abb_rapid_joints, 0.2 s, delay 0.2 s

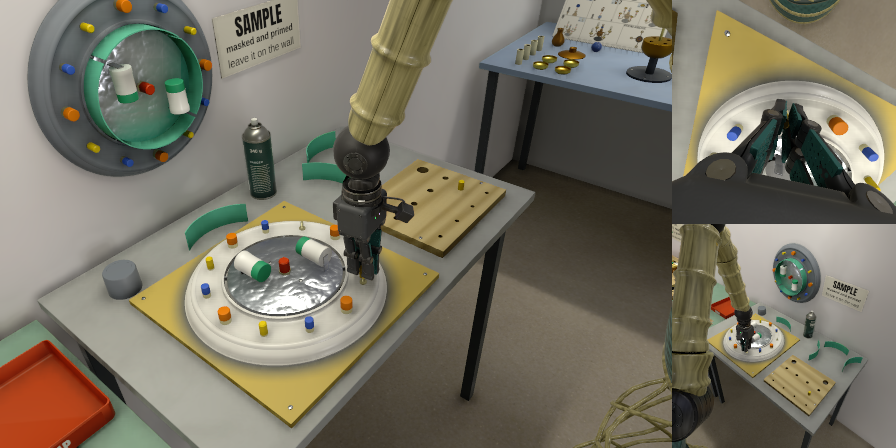R joints 140 -2 -3 122 9 -20 16, 615 -235 64, -1 0 -100, 43 90 -1, 6. Torso joints 629. Base. Camera 577 494 691, 9 -80 -59, -100 -9 -3
MoveAbsJ [140.5,-1.8,-2.8,121.8,9.4,-19.8,15.7], vmax, fine, tool0;
g_MoveTo 6.4;
Set_torso [629.4];
Set_base [0.0,0.0,0.0];

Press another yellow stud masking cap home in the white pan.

MoveAbsJ [139.4,-1.7,-2.7,121.7,9.5,-18.8,15.7], vmax, fine, tool0;
g_MoveTo 0.5;
Set_base [0.1,0.0,0.0];
